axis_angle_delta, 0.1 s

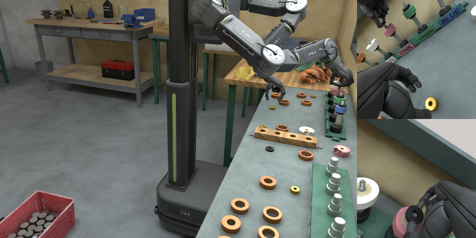R 612 44 132, 0 22 -98, 100 -1 0, 15, tips 15 20 91, 14 57 92, 5 37 53, -9 36 47, -18 35 43. L 348 -6 55, -1 -1 -100, -97 -25 1, 38, tips 13 -14 104, 20 -65 105, 5 -65 105, -8 -34 55, -18 -33 50. Base. Camera 442 -1351 563, -35 83 -43, 92 39 0

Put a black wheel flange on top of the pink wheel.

right position: -0.1 -0.1 -1.3; rotation: 0.47 -0.88 0.04 0.5; gripper: 0.0; thumb: 0.0 0.5 -0.2; index: 0.1 -0.6 -0.2; middle: 0.0 0.0 0.0; ring: 0.0 -0.1 0.0; little: 0.0 0.0 0.0
left position: 0.0 0.0 0.0; rotation: 1.00 -0.07 -0.05 0.1; gripper: 3.9; thumb: 0.0 0.0 0.0; index: 0.0 0.1 0.0; middle: 0.0 0.0 0.0; ring: 0.0 0.0 0.1; little: 0.0 0.1 0.0
base: 0.0 0.0 0.0
